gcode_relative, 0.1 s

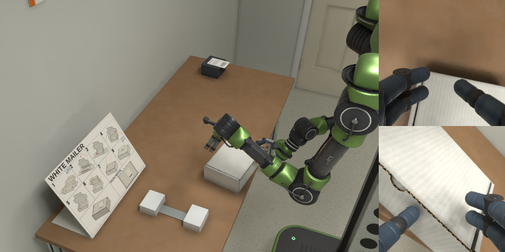R 386 -41 872, 86 -2 -52, 36 -70 62, 49, tips 0 -33 145, 12 33 147, -12 33 147. L 559 83 977, 40 -15 -90, -6 -99 14, 26, tips 0 22 144, 12 -21 146, -12 -21 146. Base. Camera 175 1236 2063, 30 -71 -63, -92 -39 0

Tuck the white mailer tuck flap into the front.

T1 G91 G1 X9.5 Y0.2 Z-0.2 A0.0 B0.0 C0.0 S48.8
T1 M100 (thumb) 0.0 -2.6 0.1
T1 M100 (middle) 0.0 1.9 0.4
T2 G91 G1 X0.0 Y0.0 Z0.0 A0.0 B0.0 C0.0 S19.6
T2 M100 (thumb) 0.0 -5.0 -1.6
T2 M100 (index) 0.0 3.4 -1.0
T2 M100 (middle) 0.0 3.2 -1.0
